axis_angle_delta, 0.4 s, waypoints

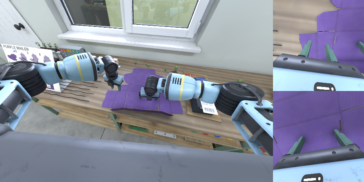R 533 -46 17, 26 0 -96, -2 -100 0, 100. L 560 186 70, 8 2 -100, -27 -96 -5, 45. Base. Head 5 52. Camera 158 6 562, 62 5 -78, 9 -100 0

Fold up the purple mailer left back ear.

right position: -0.1 -0.1 -1.5; rotation: -0.14 0.80 0.58 0.7; gripper: 10.0
left position: 6.1 0.0 -4.7; rotation: -0.03 0.24 0.97 15.2
base: 0.0 0.0 0.0
